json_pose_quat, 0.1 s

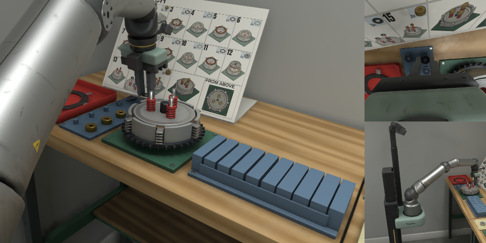R 706 317 38, 14 0 -99, 0 -100 0, 22. Camera 23 -224 372, 77 48 -43, 55 -83 7
{"arm": {"position": [0.706, 0.317, 0.038], "rotation": [0.000, -0.998, 0.000, -0.070], "gripper": 0.022}}

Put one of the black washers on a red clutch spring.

{"arm": {"position": [0.703, 0.311, 0.078], "gripper": 0.000}}
